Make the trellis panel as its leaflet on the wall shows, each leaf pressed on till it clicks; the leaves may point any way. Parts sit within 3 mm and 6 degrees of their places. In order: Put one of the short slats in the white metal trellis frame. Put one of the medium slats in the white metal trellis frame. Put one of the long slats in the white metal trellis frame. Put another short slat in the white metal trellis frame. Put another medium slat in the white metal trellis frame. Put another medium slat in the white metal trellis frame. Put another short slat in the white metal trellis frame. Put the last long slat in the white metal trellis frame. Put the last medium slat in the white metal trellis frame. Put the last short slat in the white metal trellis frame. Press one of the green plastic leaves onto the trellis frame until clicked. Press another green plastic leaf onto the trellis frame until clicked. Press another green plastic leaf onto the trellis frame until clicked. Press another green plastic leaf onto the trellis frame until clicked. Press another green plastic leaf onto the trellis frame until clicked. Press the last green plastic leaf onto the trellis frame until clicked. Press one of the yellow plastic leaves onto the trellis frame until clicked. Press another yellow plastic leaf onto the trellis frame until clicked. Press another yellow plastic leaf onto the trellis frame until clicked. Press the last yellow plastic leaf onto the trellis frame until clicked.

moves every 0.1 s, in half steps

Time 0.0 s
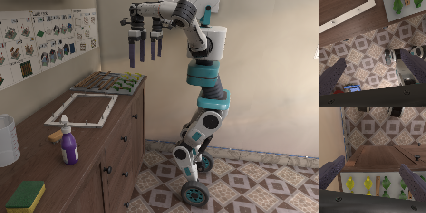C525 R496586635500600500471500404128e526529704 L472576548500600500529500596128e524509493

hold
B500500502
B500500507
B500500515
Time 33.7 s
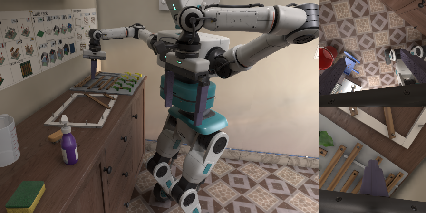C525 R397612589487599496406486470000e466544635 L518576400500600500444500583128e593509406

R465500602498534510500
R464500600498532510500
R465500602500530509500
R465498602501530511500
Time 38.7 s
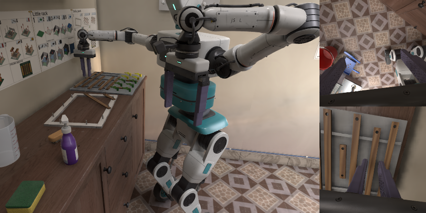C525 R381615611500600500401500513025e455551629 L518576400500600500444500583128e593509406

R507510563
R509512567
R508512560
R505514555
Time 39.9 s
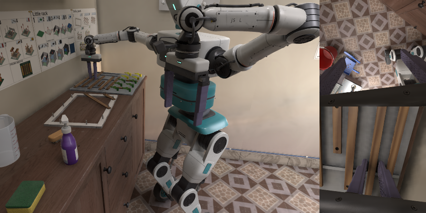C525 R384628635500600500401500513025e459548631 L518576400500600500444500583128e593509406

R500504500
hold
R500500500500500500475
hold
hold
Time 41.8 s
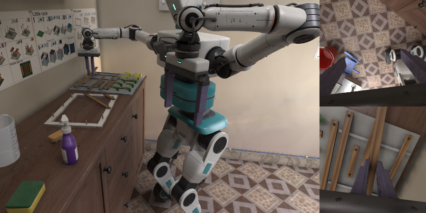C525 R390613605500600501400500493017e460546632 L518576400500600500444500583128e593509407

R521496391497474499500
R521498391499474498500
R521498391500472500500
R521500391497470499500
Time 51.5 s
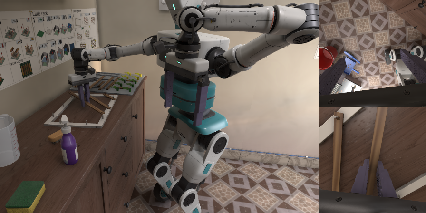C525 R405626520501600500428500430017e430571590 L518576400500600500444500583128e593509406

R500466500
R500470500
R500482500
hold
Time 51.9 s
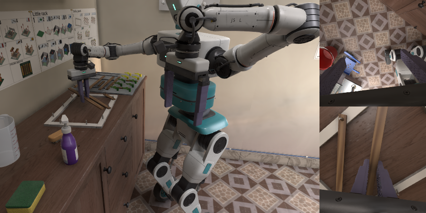C525 R405621520501600500428500430017e429569590 L518576400500600500444500583128e593509407

hold
R500500500
R502502499
R503510497502502504500
R505520496504502505500
R505528496507502506500
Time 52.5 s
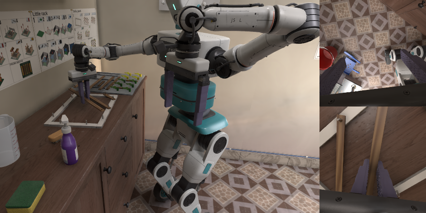C525 R405622520499600501428500431017e429570589 L518576400500600500444500583128e593509407

R503532497505502506500
R502530499
R500528500
R500522500
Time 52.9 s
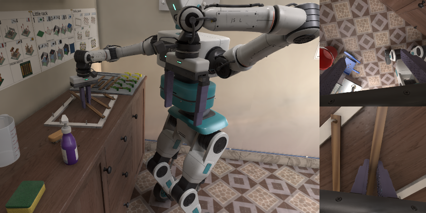C525 R406629519496600504427500432017e429572588 L518576400500600500444500583128e593509407

R500516500
R500508500
hold
hold
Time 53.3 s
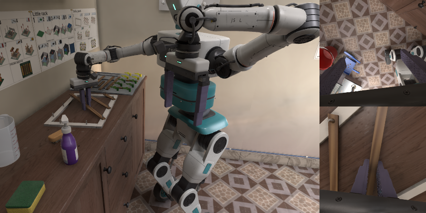C525 R406631519496600503427499431017e430573589 L518576400500600500444500583128e593509407

R501502502502500499510
R501502502503500501508
hold
hold
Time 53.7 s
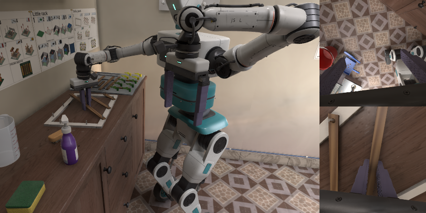C525 R406632519496600503428500431017e430573588 L518576400500600500444500583128e593509406

hold
hold
hold
hold
R500482500
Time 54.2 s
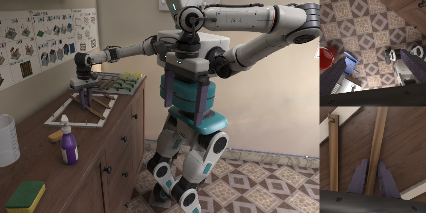C525 R406632519496600504427500431025e430573588 L518576400500600500444500583128e593509407

R500462500
R502436508
R507418521499496498500e495458518
R521432550499490498500e506452548
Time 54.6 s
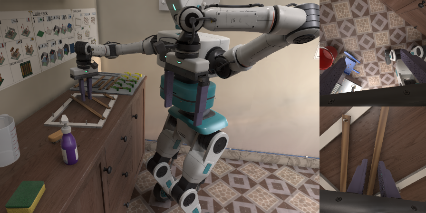C525 R407617522496600503429500430025e429568590 L518576400500600500444500583128e593509407

R534458579499484498500e525460583
R541480594499478498500
R541490598499474498500
R542494597501472497500
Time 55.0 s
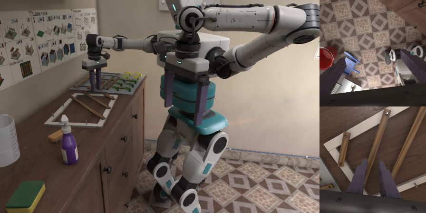C525 R416612542496600502442499419025e437560610 L518576400500600500444500583128e593509407

R543496599500472496500
R543496599500470496500
R543500599500470496500
R541504598501470497500
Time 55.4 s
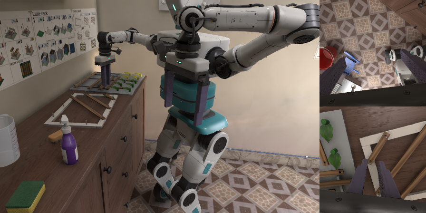C525 R426612564497600501462500408025e456550629 L518576400500600500444500583128e593509407

R541506598501470497500
R543510599500472496500
R542512597498474496500
R538514593499476498500
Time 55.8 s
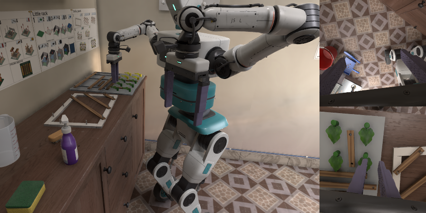C525 R435614585499600499481499402025e482538640 L518576400500600500444500583128e593509407

R537514584502480499500
R527512564502486499500
R517510543501492497500
R508506523501496497500
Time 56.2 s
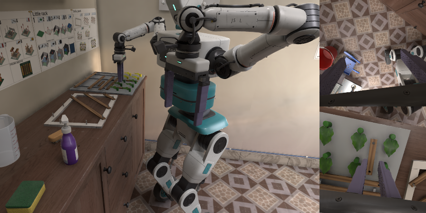C525 R440617596500600499490499400025e498532641 L518576400500600500444500583128e593509407

R504502509
hold
hold
hold
R497512499
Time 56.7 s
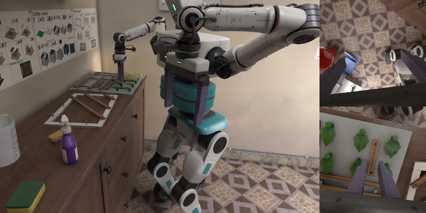C525 R441617598500600500491500400025e499532641 L518576400500600500444500583128e593509407

R497526499
R498534501
R500536500
R500534500
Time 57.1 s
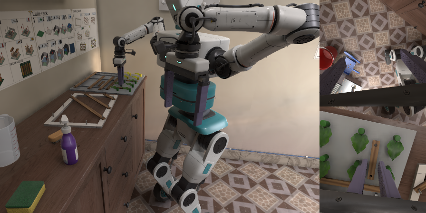C525 R440623598501600500491500400025e496532641 L518576400500600500444500583128e593509407

R500530500
R500524500
R500518500
hold
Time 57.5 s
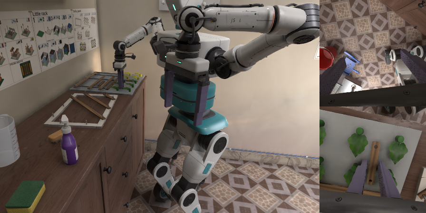C525 R440629598501600500491500400025e494533641 L518576400500600500444500583128e593509407

hold
hold
R499500498501500502475
hold
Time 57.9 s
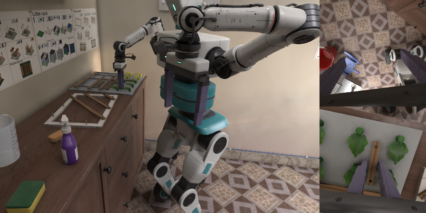C525 R440629598500600500491500400025e494533641 L518576400500600500444500583128e593509407

hold
hold
hold
hold
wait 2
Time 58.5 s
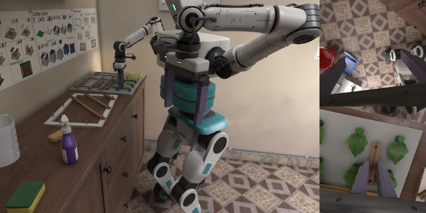C525 R440630597500600500491500400017e494533641 L518576400500600500444500583128e593509407

R500482500e510504502
R500458500e519502502
R503430497499502498500e525498502
R506410489499506498500e522496501
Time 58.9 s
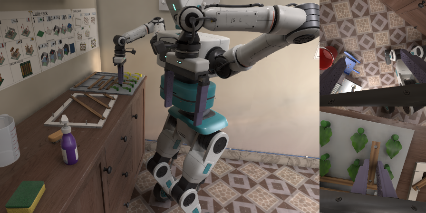C525 R440618597500600500490500401017e498533641 L518576400500600500444500583128e593509407

R511412471500518500500
R516426458500532500500
R518438452499536498500
R517446455499532498500
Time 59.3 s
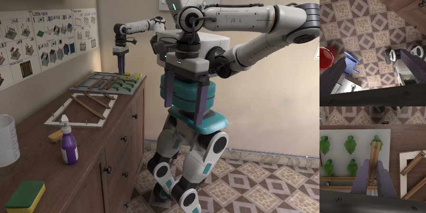C525 R443602588499600500468500405017e498532641 L518576400500600500444500583128e593509406

R513458466499524498500
R510470473499516498500
R506484484499508498500
hold
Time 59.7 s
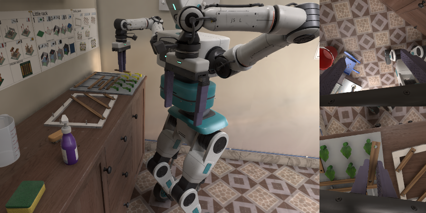C525 R445597583500600500459500409017e494531641 L518576400500600500444500583128e593509406

hold
hold
B500500503
B500500510
B500500521
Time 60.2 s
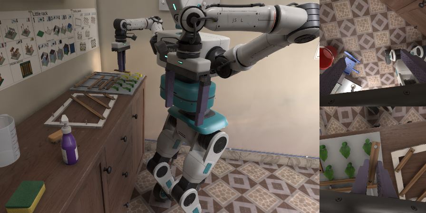C525 R444597582500600500460500408017e492531640 L519576400500600500443500582128e594509407

L502500499 B500500532
R499500498 B500500542
B500500551
B500500559
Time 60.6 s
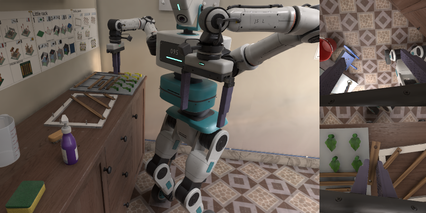C525 R438597569500600500472500404017e478531633 L535576398500600500433500575128e608509414

L502500499 B500500566
B500500572
R499498498 B500500576
B500500578
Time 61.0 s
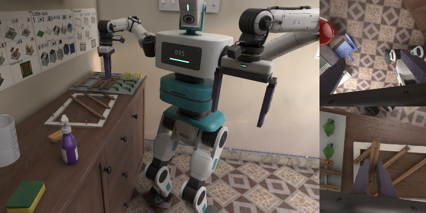C525 R431597549500600500490500401017e456531616 L558576398500600500421500561128e630509430

L501500502 B500500578
B500500577
B500500575
B500500571
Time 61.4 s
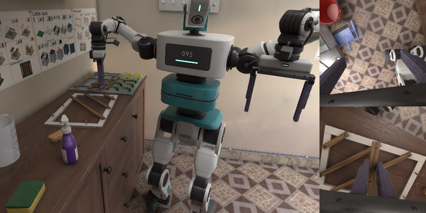C525 R428596521500600500513500401017e437531592 L587576405500600500409500541128e650509453

B500500566
R501500502498500501500 B500500559
B500500551
L499500498 B500500542
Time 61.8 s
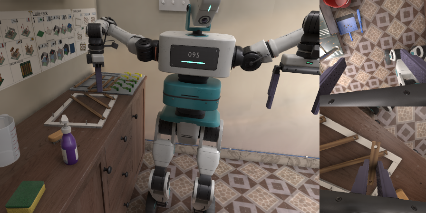C525 R431596499500600500532500405017e426531572 L609576415500600500403500522128e661509473

B500500532
L497500499 B500500521
R498500501 B500500510
R499500503 B505500503
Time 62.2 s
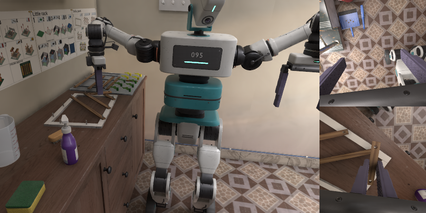C525 R433596489500600500540500408017e423531564 L618576421500600500401500514128e664509481

B517500500
B532500499
B545500500
R498502496 B554500500
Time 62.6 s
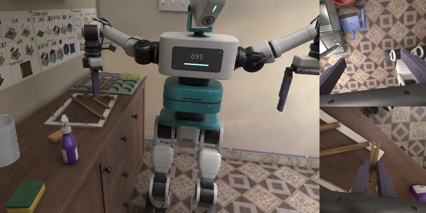C525 R432596481500600499540499408017e422531552 L617575412500600499401500514128e662509469

R499502498502500499500 B558500500
L499500498 B557500500
R500500500 B552500500
B544500500
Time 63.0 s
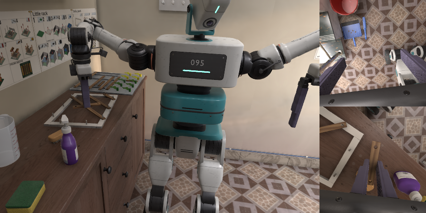C525 R428597453500600500540500408017e418531527 L613576384500600500401500514128e659509444

B532500500
B517500500
B504500498
B498500491
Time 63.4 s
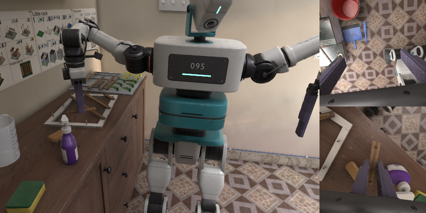C525 R427597444500600501540500408017e417531518 L611576375500600500401500514128e657509435

B498500480
B500500470
B501500460
R499500503 L497500499 B501500451
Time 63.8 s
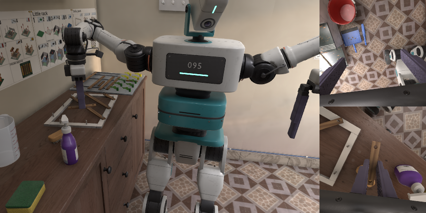C525 R424597454500600500532500405017e421531529 L603576370500600500403500522128e653509425

B501500443
R500500500500502500500 B500500436
R500500500 B500500430
L500500500 B500500426
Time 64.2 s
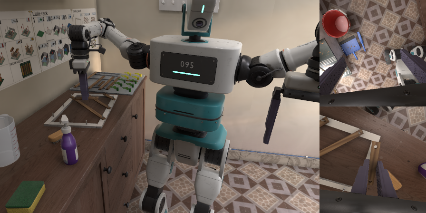C525 R422597477500600500513500401017e433531551 L580576359500600500409500541128e641508404

B500500423
B500500421
B500500420
B500500421
